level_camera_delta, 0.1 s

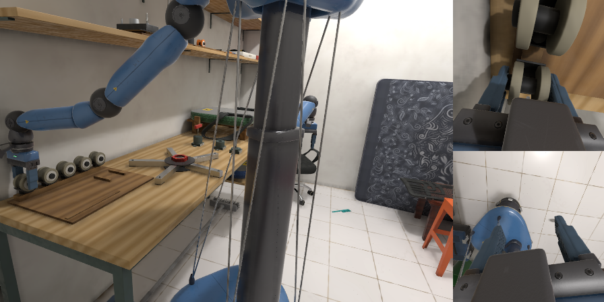R 428 355 1364, 0 100 0, 100 0 -3, 76. L -696 422 885, -2 100 -6, 94 -1 -35, 58. Base. Camera 483, 1 29 96, 100 -5 0

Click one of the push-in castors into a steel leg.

R500500500 L500499500501500501490 B500500500
